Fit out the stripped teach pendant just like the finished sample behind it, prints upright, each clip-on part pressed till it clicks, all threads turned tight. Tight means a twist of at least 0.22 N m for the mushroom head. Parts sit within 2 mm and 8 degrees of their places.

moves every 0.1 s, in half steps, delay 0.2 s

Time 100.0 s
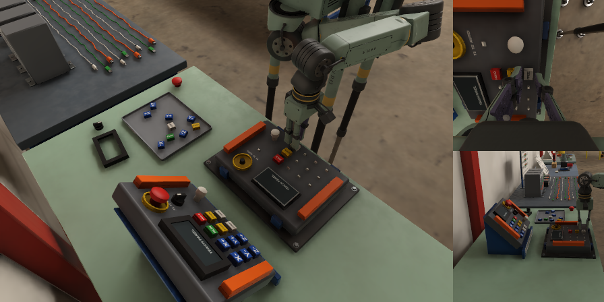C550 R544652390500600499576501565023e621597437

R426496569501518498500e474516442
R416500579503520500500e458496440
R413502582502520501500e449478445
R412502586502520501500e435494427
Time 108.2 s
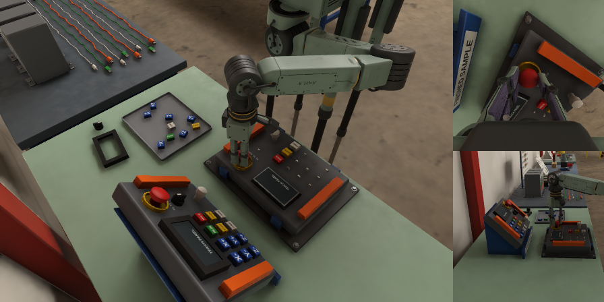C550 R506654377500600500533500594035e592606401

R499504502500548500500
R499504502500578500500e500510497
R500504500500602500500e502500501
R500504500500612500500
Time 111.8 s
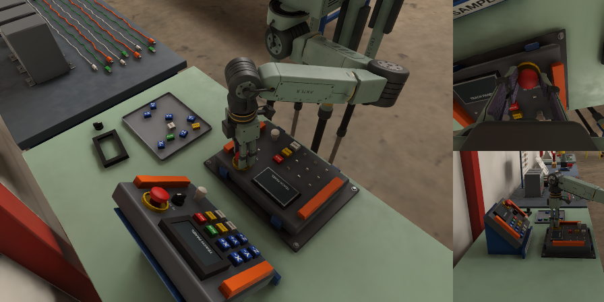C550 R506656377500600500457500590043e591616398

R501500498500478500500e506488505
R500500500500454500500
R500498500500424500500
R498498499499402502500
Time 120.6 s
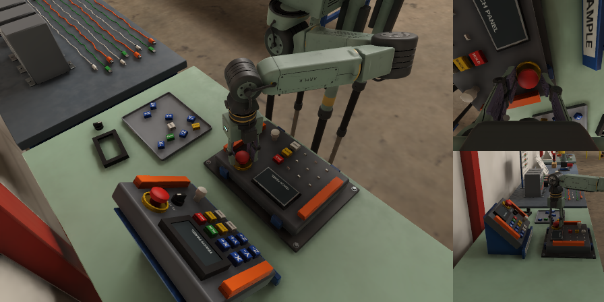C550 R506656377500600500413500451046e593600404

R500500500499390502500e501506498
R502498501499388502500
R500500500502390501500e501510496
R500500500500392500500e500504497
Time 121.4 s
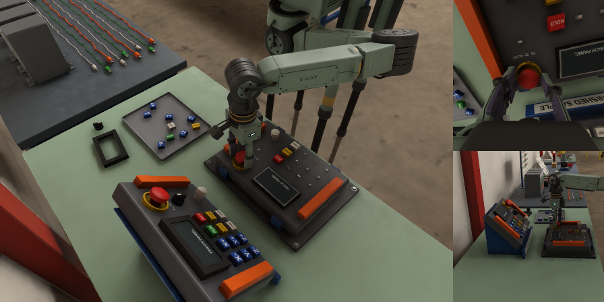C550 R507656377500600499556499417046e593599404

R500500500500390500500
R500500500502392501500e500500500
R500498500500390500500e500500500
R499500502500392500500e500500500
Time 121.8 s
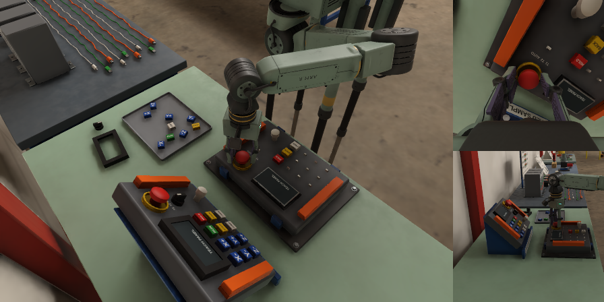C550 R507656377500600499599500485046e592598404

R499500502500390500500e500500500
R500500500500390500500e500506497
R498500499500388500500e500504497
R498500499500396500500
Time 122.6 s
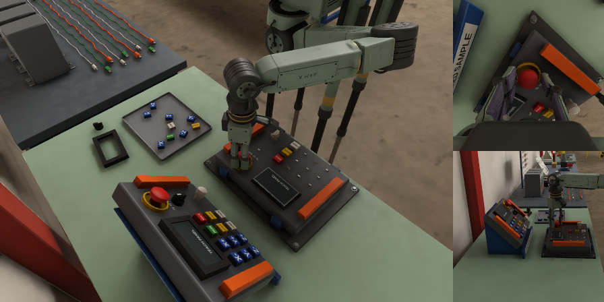C550 R506656377500600500523500597046e592595405

R500500500500498500462
hold
hold
R500500503500506500500
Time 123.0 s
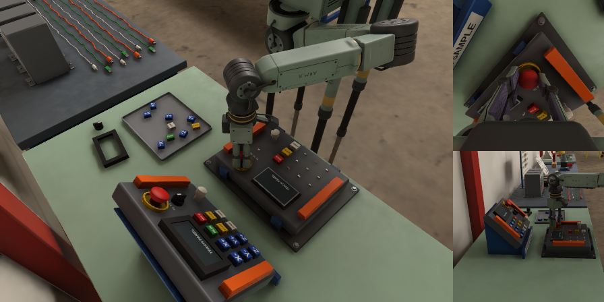C550 R506656377500600500508500600035e592593406

R500500503500524500500e506518495
R500500503500548500500
R502500501500578500500
R502500501500600500500
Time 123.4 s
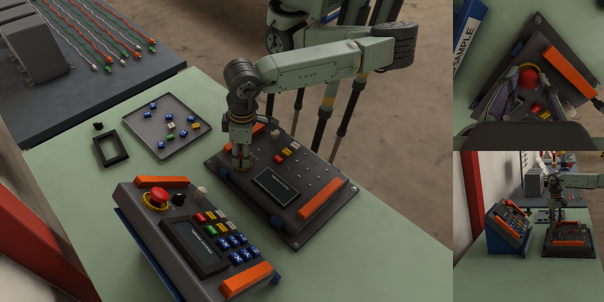C550 R506656377500600500520500598034e592595405

R502500501500610500500
R502500501500610500500
R500500500500610500500
R500500500500610500500
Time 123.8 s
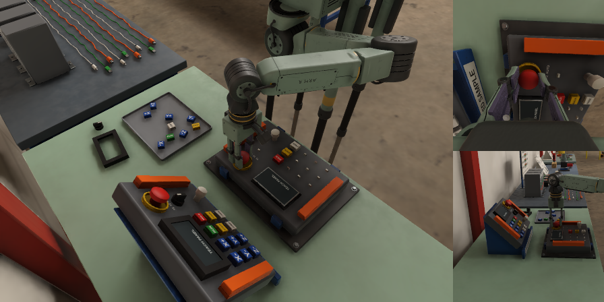C550 R506656377500600500581500559034e593602403

R500500500500610500500
R500500500500610500500e500510497
R500500500500610500500
R498500499500610500500e496514495
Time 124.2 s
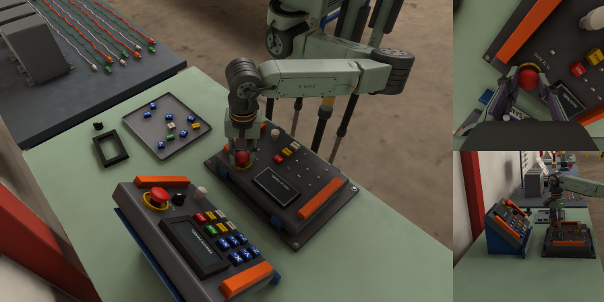C550 R507656377500600500598500481034e593609401

R498500499498610499500e497494500
R498500499498608499500e499492502
R498500499498608499500e498500499
R498500499498612499500e499492502
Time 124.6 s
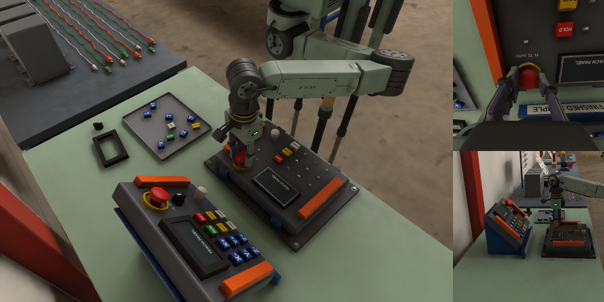C550 R507656377500600500552500415034e593610401

R497500500498610499500
R497500500498610499500e498508496
R497500500499608502500e500490503
R497500500499610502500
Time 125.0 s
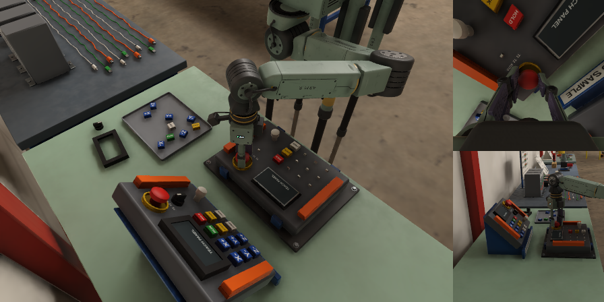C550 R507656377500600500473500404034e593610400

R496500502499612502500e500512497
R496500502499610502500e499494502
R496500502499608502500
R498500503499608502500e502498501
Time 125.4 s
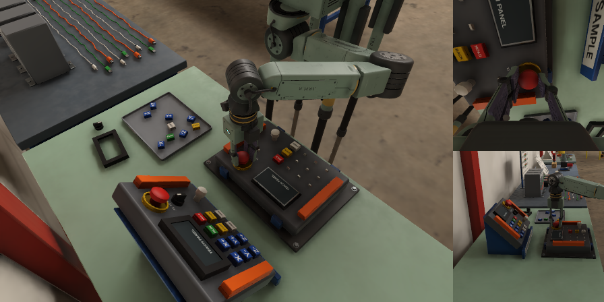C550 R507656377500600500410500456034e593611400

R498500503499612502500e500492503
R498500503500610500500
R498500503500610500500
R499500504500606500500
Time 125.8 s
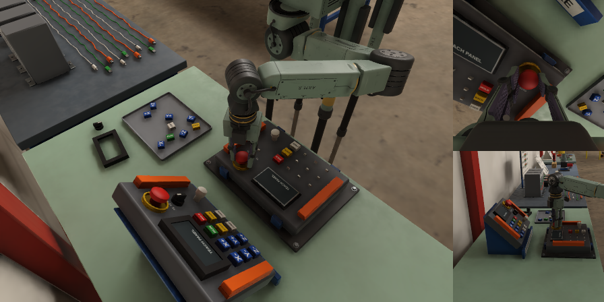C550 R506656377500600500406500535034e593609400

R500500503500588500500
R500500503500562500500
R500500503500534500500
hold
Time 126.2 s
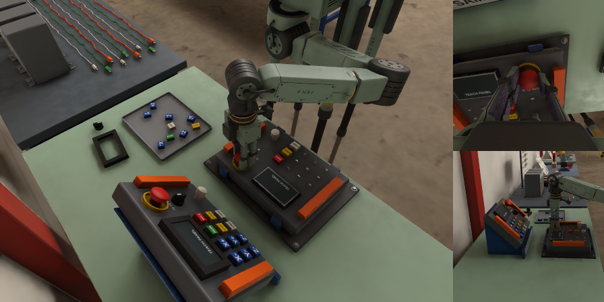C550 R506656377500600500452500588034e592615399

hold
R500500503500500500511
hold
R500500500500498500500
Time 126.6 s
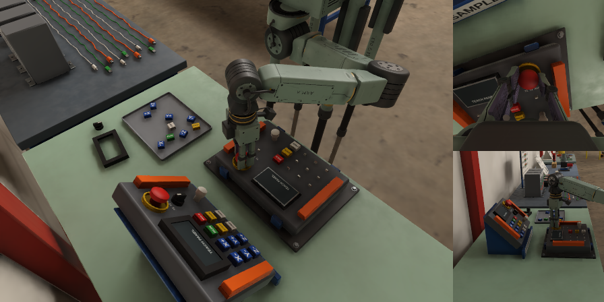C550 R506656377500600500461500592035e592616398

R500500500
R500500500500496500500
R500500500500480500500
R500500500500458500500
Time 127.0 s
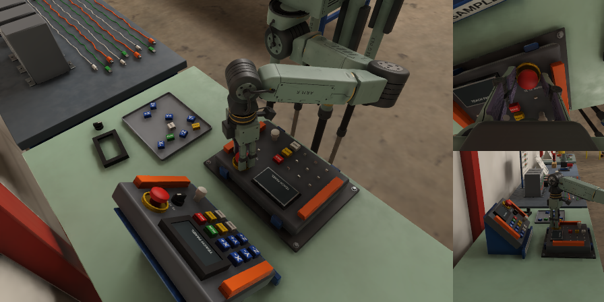C550 R506656377499600500461500592046e592616398

R500500500500432500500
R500500500500412500500
R501500498500406500500e507468511
R501500498500402500500
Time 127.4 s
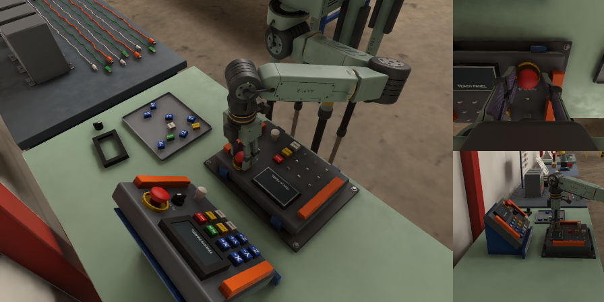C550 R506656377500600500434500576046e592614399

R500498500500402500500
R500500500500404503500
R501500498500402503500
R501500498500402500500
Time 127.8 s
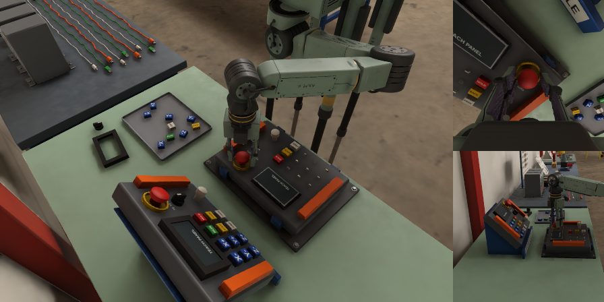C550 R506656377500600500400500504046e592607401

R500500500500404500500
R502500501500406500500
R502498501500422500500
R500500500500444500460e499490504
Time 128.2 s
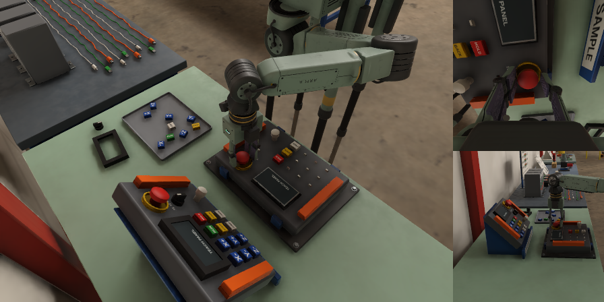C550 R506656377499600499423499436046e593601403

R500500500500472500460
R500500500500492500460
R500498500500500500460
R500500500500500500464
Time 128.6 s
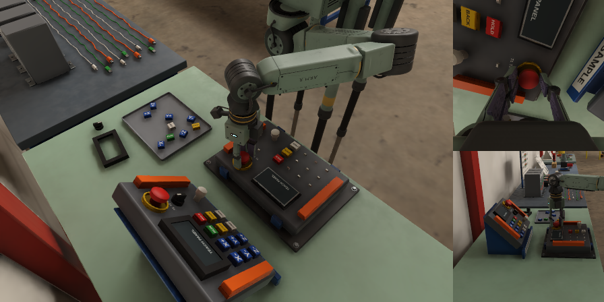C550 R507656377500600499449499414038e593598405

hold
hold
hold
R500500500500504500500
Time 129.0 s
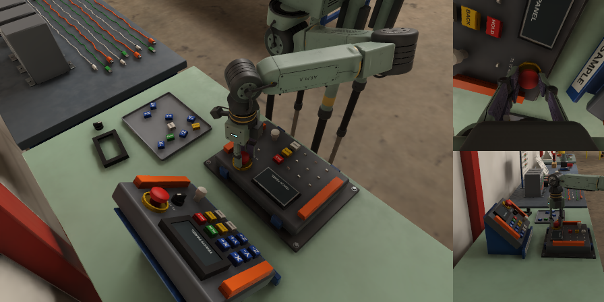C550 R507656377500600499450499414035e593598405

R500500500500520500500
R500500500500542500500
R500500500500568500500
R499500502500584500500
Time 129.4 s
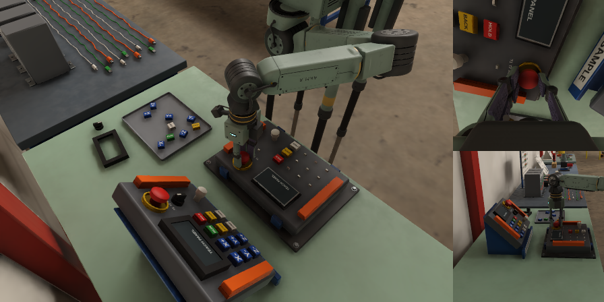C550 R507656377500600499440499420034e593599404

R499500502500592500500
R499500502500594500500
R499500502500594500500
R499500502500596500500
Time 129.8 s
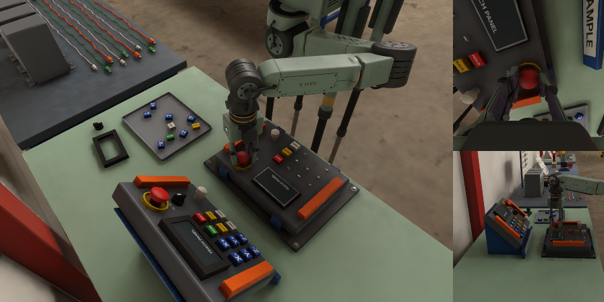C550 R507656377500600499407499463034e593605402

R499500502500596500500e498520493
R499500502500596500500e499492502
R499500502500596500500
R499500502500592500500
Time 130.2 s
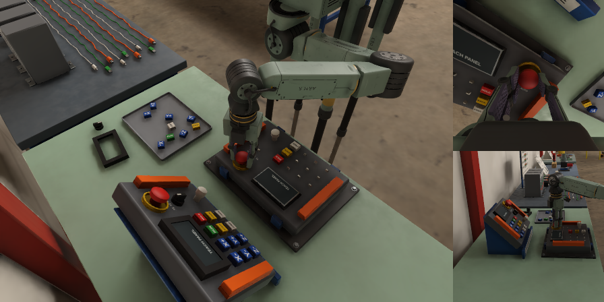C550 R506656377499600500409499541034e593611400

R499500502500574500500
R499500502500556500500
R499500502498532499500
hold
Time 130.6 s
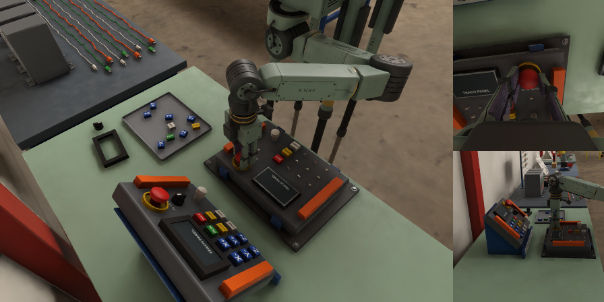C550 R506656377499600500448499585034e593613400

hold
R497500500500504500510
hold
hold
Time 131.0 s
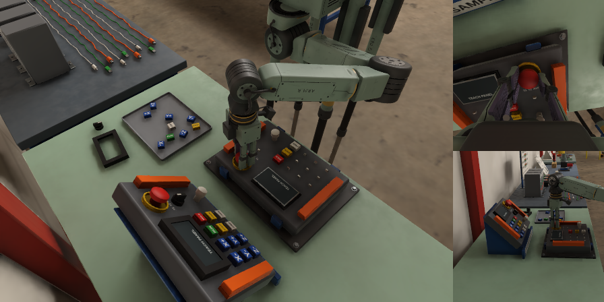C550 R507656377499600500455500589035e592614399

hold
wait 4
R503500500
hold
hold
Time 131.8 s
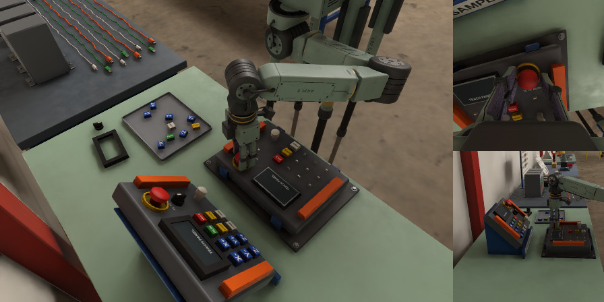C550 R506656377499600500457500590045e592614399

hold
R500480500
R500462500500498500500
R496458502500494500500
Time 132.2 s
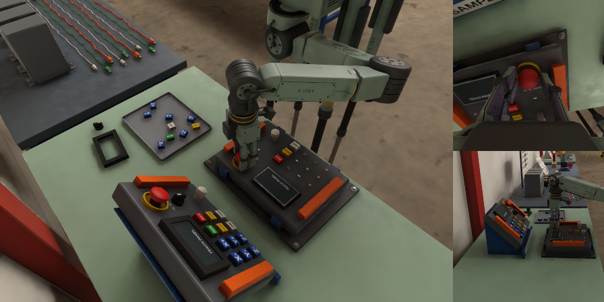C550 R507656377500600500457500590045e592614399

R488466503500484500540
R469480507500460500540e475464496
R453494512500436500540
R439500516500420500539
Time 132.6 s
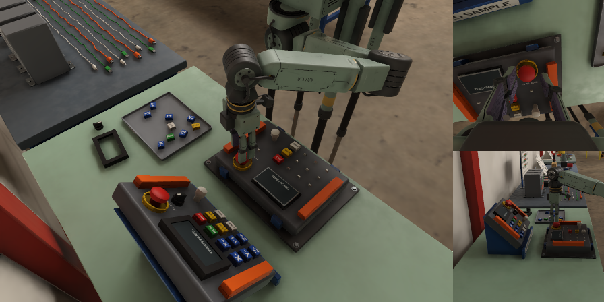C550 R504648377499600500448500585046e590609399

R432500518502408501500
R430500519502404501500
R428500517499402502500
R428500517499402502500e438484485
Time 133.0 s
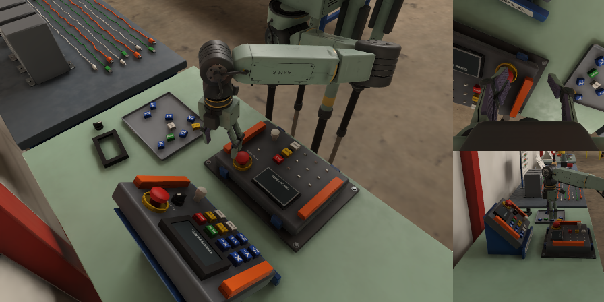C550 R491648381500600500407500538078e581600397

R428498517499400502500e435496482
R428500517502402501500e434506481
R428500517500402503500e432494490
R428500517499400502500e432502490
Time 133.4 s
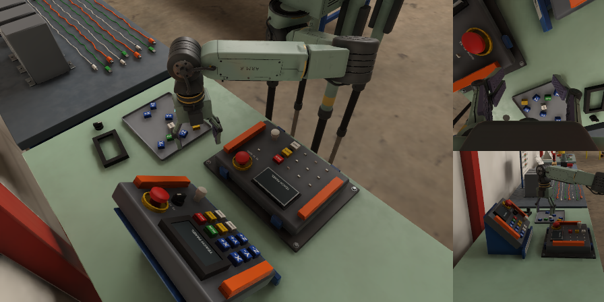C550 R475647385500600500406500465088e566596394

R430498519499402502500e429500493
R428500520500402500500e431504494
R430500519500402500500e431506497
R428500517499402502500
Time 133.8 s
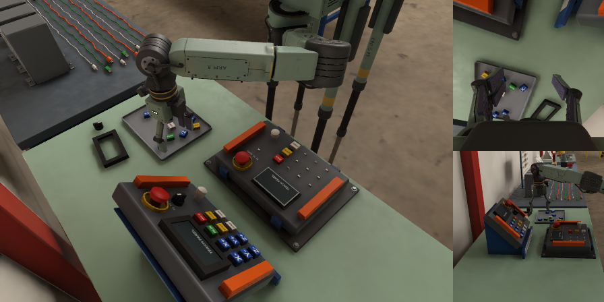C550 R461647388500600500447500415088e551596392

R428500517499402502500e431498507
R430500519499404502500e434508507
R428502517499402502500e432500513
R428500517499400502500
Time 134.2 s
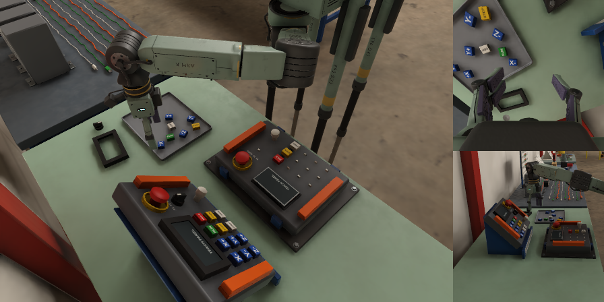C550 R444647393500600500527500404088e535595392

R428498517499402502500e431500520
R428498517499402502500e431512520
R430500519499402502500e433508524
R428500520499400502500e431498533
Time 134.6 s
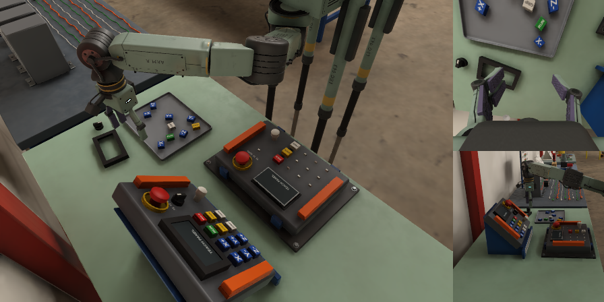C550 R428647396500600500585500447088e519595396

R432502518499406502500
R438516515500414503500
R445534513500426503500
R460552509499446502500
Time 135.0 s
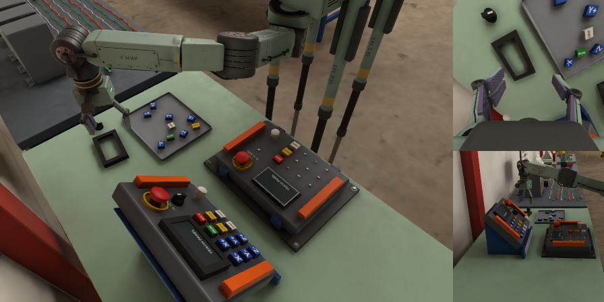C550 R413648400500600500598500518088e504596403

R477562507499468502500
R489556501499486502500
R497546500500496500500
R500530500
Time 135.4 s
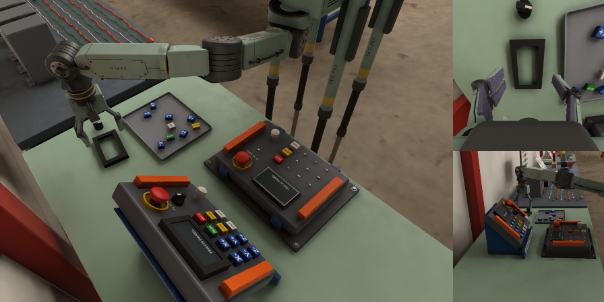C550 R405659402500600500586500551088e495601406

R500514500
hold
hold
hold
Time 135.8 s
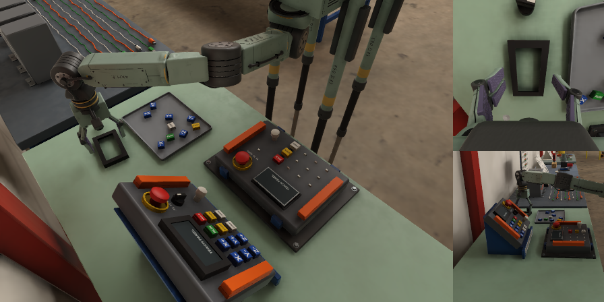C550 R405665402500600500586500552088e495604406

R500510500
R499520502
R497524500
R498522499
R500520500
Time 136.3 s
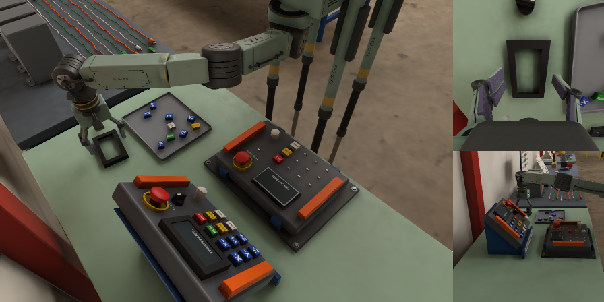C550 R405667402500600500586500551088e495605405

R500516500
R500510500
R500506500502500501460
R501502498502500501460
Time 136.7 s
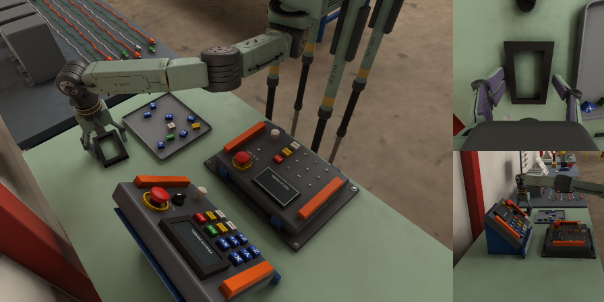C550 R404671402500600500586500551088e495607405

R501498498500500500460
R500498500500500500460
R499498502500500500460
R500500500500500500490
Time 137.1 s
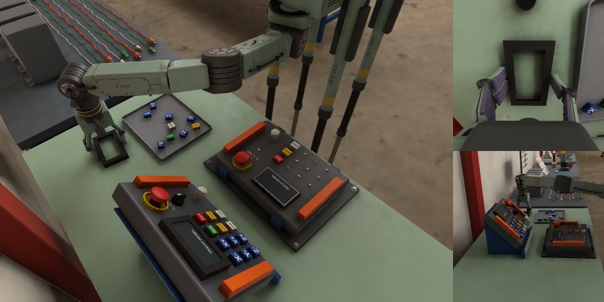C550 R405672402500600500586500551075e495607404

R500500500500500500490
R500500500500500500490
hold
hold
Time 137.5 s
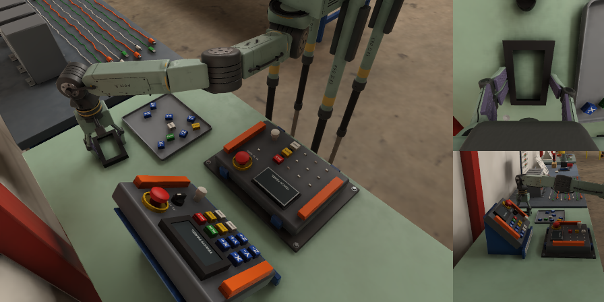C550 R404672402500600500586500551075e495607404

R508480496500504500500
R521458493500514500500
R548434484500532500500
R575418472500552500500
R598416462500566500500
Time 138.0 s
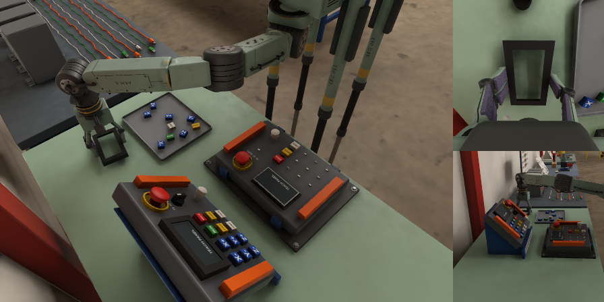C550 R406668402500600500588500547075e497605404

R610426459501576498500
R614454457500578497500
R613482456500578497500
R614496455500580497500
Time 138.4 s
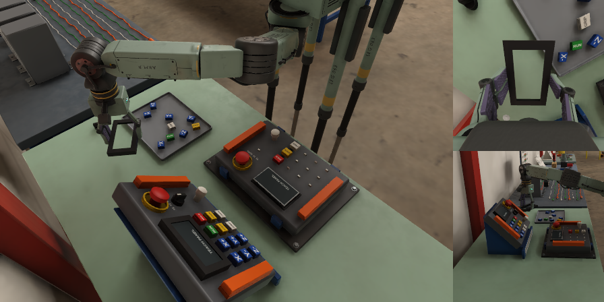C550 R426651394498600500600502502075e517596397

R616498456501580498500
R614500457501578498500
R613502456500578497500
R613502456500580497500
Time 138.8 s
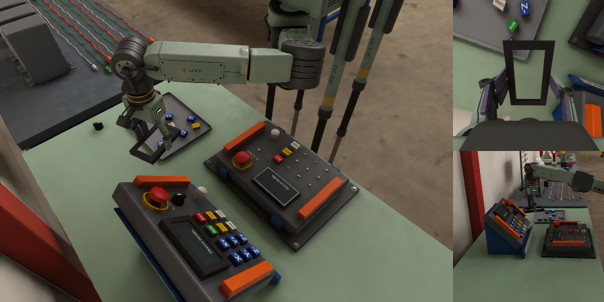C550 R451648385499600499584501445075e541597391

R613502456500578497500
R614502457501578498500
R616502456501580498500e589520519
R617502454500580497500e591506530
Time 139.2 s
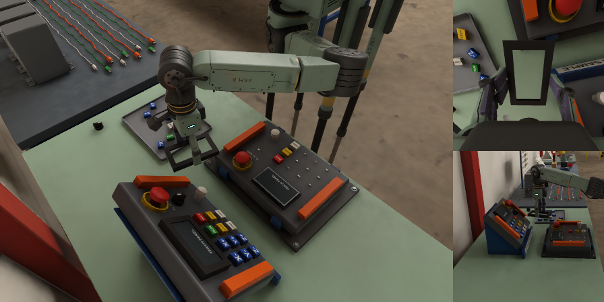C550 R476648376499600499539500408075e564602391

R613500456500578497500e584508532
R613500456500578497500e580498540
R609502458500576500500e573504539
R598500462500570500500e562500538
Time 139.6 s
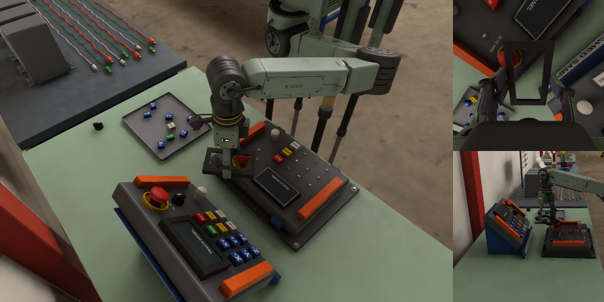C550 R501648366500600499479499402075e584605397

R586500468500560497500e549492535
R560500478500542497500e530496523
R537502485500526500500e517502514
R516512492500514500500e509508505
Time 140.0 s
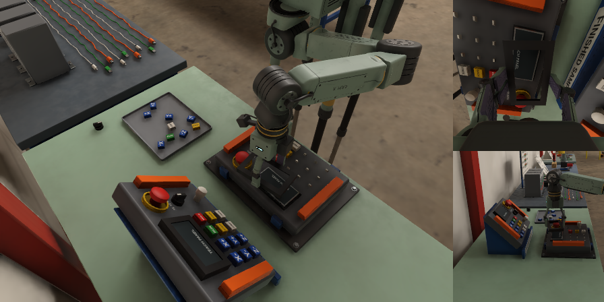C550 R523648358499600499433499426075e598605405

R507520498
R500528500
R500530500
R500522500
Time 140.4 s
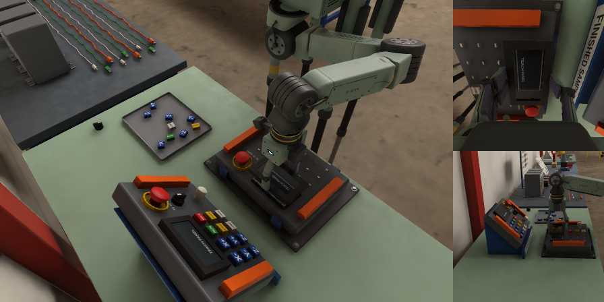C550 R528650356499600500424499435075e601607407

R500512500
hold
hold
hold
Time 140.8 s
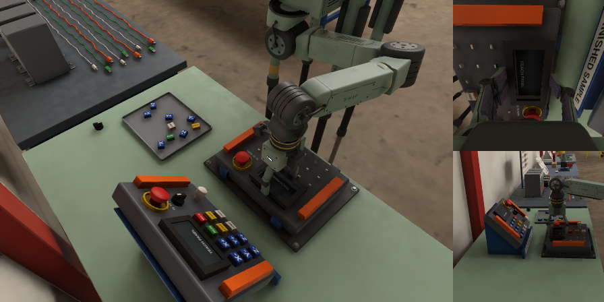C550 R528655356500600500424499435075e601609407

R497500498
R495502496
R496506499
R499510502
R500514500
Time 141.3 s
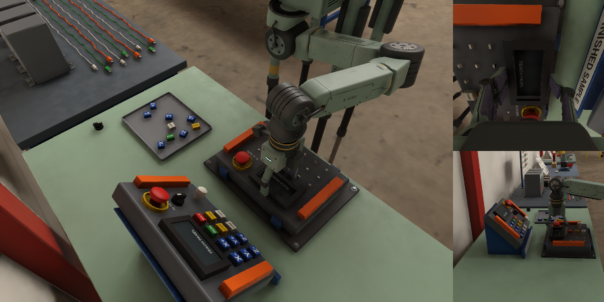C550 R527656356500600500424499435075e601609406

R501516498
R500516500
R500516500
R500524500
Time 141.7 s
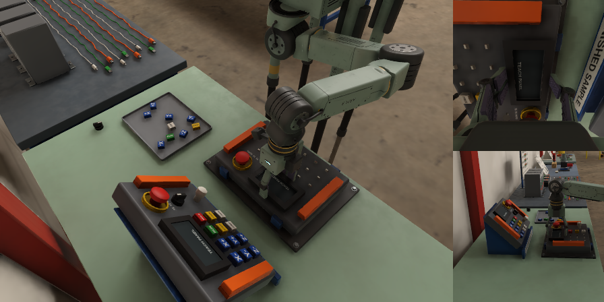C550 R527658356500600499424499435075e601610406

R502530501
hold
hold
hold
